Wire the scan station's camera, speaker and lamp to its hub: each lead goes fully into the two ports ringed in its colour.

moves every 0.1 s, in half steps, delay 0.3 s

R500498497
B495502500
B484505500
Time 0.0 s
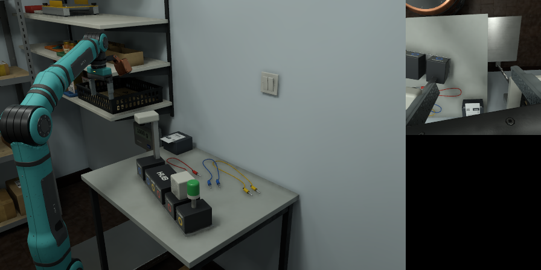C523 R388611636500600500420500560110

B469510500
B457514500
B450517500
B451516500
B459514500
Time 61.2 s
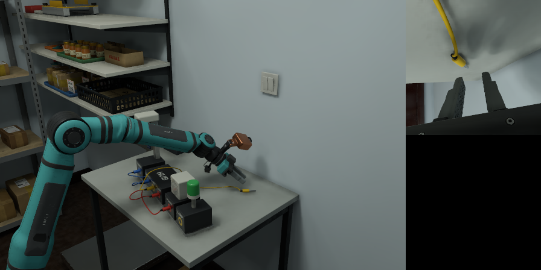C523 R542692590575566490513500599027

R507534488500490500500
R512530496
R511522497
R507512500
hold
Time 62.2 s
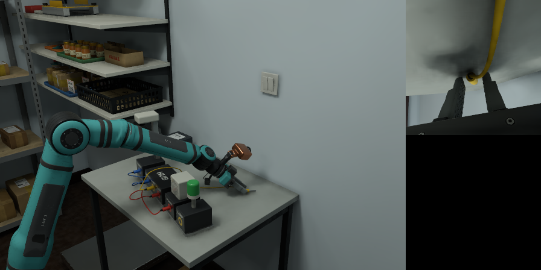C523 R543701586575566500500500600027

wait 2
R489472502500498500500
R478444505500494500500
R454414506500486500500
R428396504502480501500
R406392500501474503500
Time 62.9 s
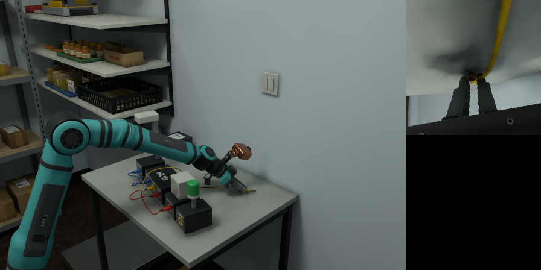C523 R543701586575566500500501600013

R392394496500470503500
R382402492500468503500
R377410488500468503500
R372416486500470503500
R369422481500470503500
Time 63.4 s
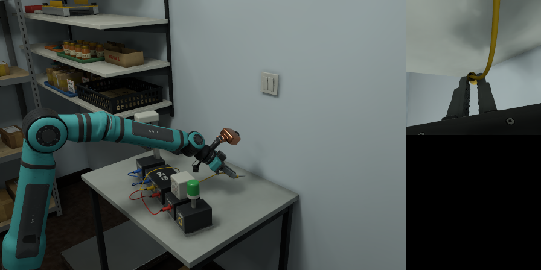C523 R529682586574567510486501599013

R365432477500470503500
R362438473501472502500
R360446467501474502500
R359454461500476500500
R359464454500476500500
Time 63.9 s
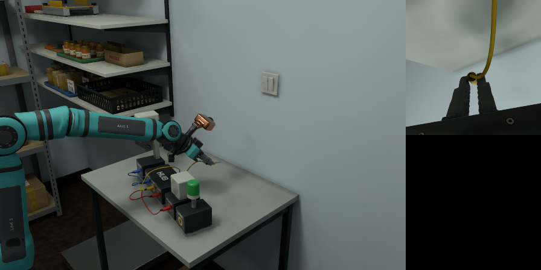C523 R504666583569568525466500594013

R361474447500478500500
R363486438501482502500
R369498427501484502500
R378512416500488500500
R389524404500490500500
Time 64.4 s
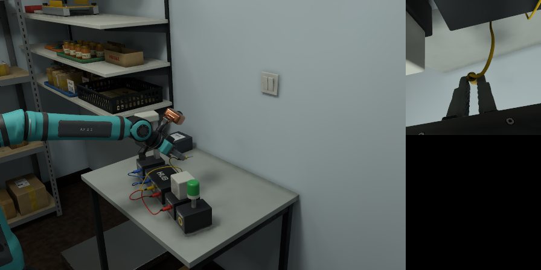C523 R476657576564567537450500587013

R406540393
R426552384
R453564379
R478570375498502501500
R504574373500506500500
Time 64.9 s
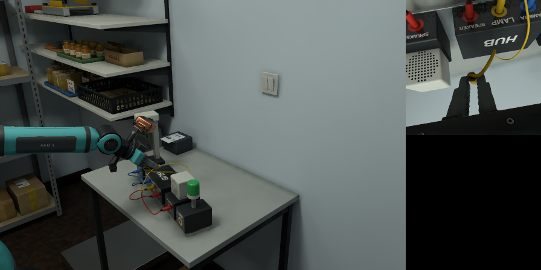C523 R452660558561567543442500582013

R526576375499510498500
R547576379499512498500
R561576384499512498500
R574576397500512500500
R579570413500510500500
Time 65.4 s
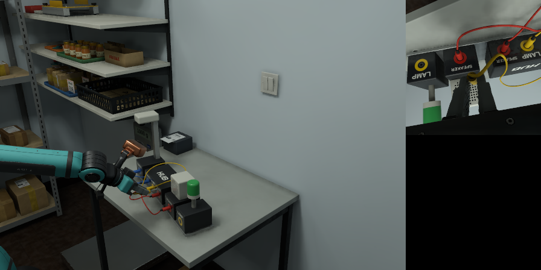C523 R448674534561567543443499582013

R574558438498508501500
R562544463497506499500
R540526482
hold
hold
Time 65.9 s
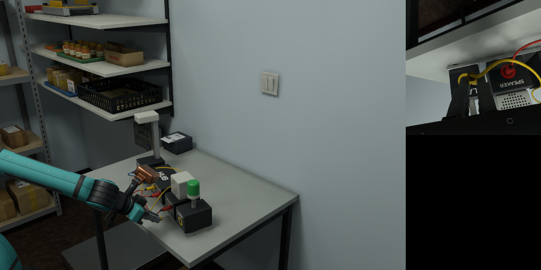C523 R461688515564566539449499586013

hold
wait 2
R503498501
R506496503
R510496506
R513496507
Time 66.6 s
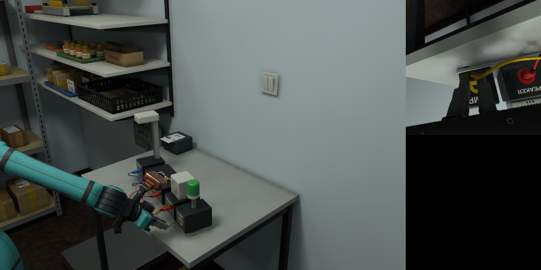C523 R466692513565566537451500587013

R514498509
R516498509
R522498511
R525498514
R529498516
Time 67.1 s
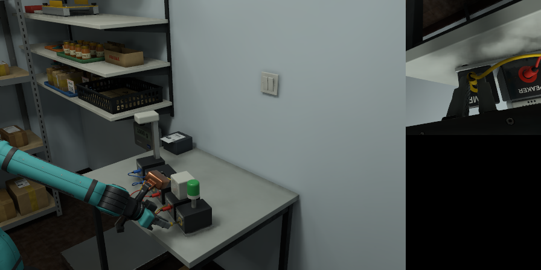C523 R469691514565566537451500587013

R529498516
R532498517
R532498517
R529498516
hold
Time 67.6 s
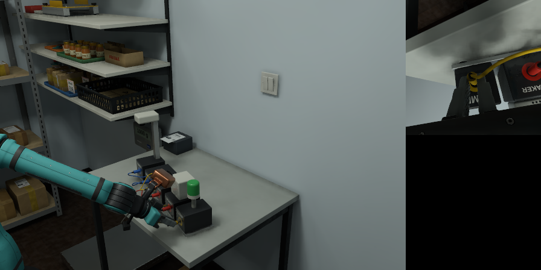C523 R473692517565567537451500587013

hold
R513498507503500496500
hold
hold
hold
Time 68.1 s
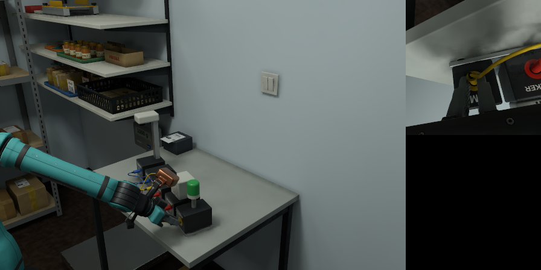C523 R476692518564568536451500587013

R506498503
R500498500503500496518
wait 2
R496496497
R494492497
R490470494
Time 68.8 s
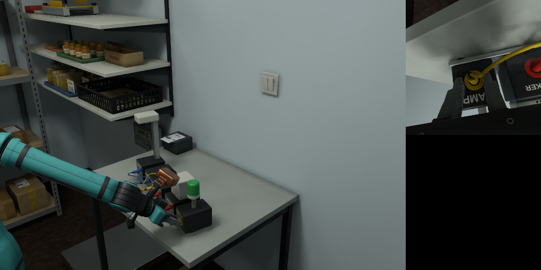C523 R476692518565567537451500587031

R481446490500500500540
R467414481500498500540
R452394473500498500540
R439384466500498500540
R430382462499500503538
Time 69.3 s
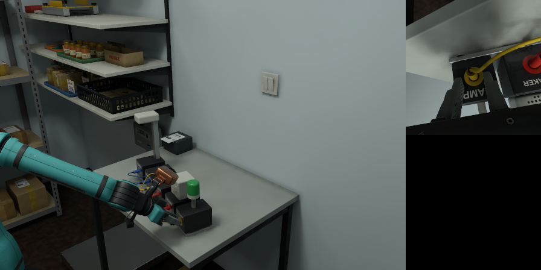C523 R475688518565566537451500587032

R427386459
R427394459499502503500
R436414464
R448436471498502501500
R466462479
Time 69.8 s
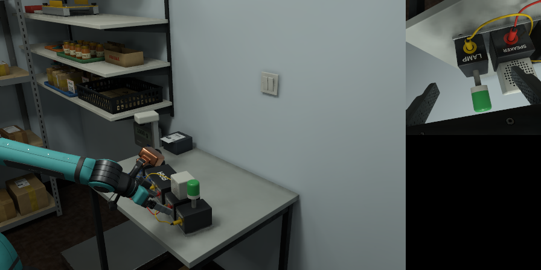C523 R464666511564567538450499586110

hold
hold
hold
hold
hold
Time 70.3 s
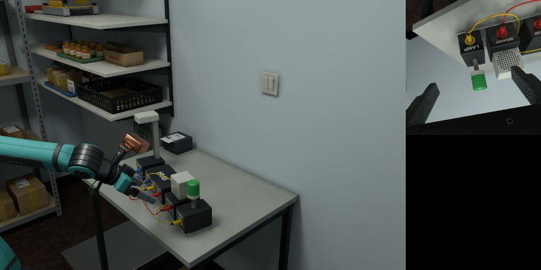C523 R454654506564567537451500587110

hold
hold
R501500497
hold
hold
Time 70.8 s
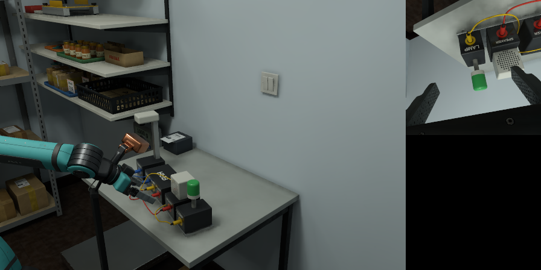C523 R454654506564567536451500587110

hold
hold
hold
hold
hold
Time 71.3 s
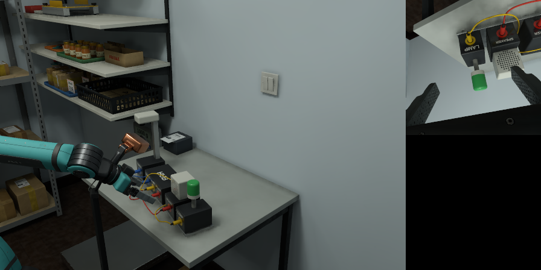C523 R454654506564567536451500587110

done
